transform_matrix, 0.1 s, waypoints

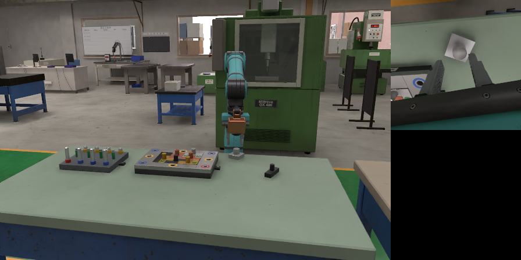R 463 113 922, 1 0 -100, -32 95 0, 44. Camera 1772 459 1331, -90 -36 -26, -37 93 -1
matrix: -0.947 -0.321 0.006 0.463 -0.321 0.947 -0.002 0.113 -0.005 -0.004 -1.000 0.922; gripper: 0.044

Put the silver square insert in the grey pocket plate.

matrix: -0.948 -0.320 0.001 0.457 -0.320 0.948 0.005 0.120 -0.002 0.004 -1.000 0.915
